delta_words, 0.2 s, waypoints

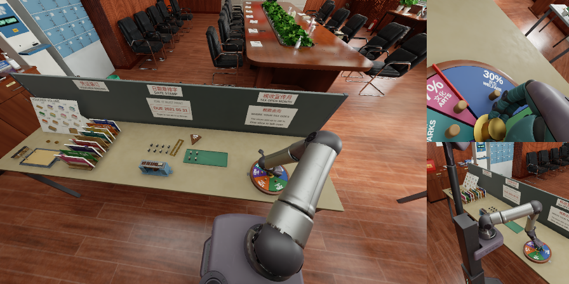R 402 906 452, 0 100 1, 98 -1 18, 23, tips 14 26 124, 24 63 125, 7 64 125, -10 42 56, -22 41 51. Base. Head 8 51. Camera 1755, 0 78 63, 100 0 0

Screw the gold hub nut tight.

R left 1 away 1 cw 35 close 15t508535486i497486495m499486494r500501500l500500500 B500500500 E500500
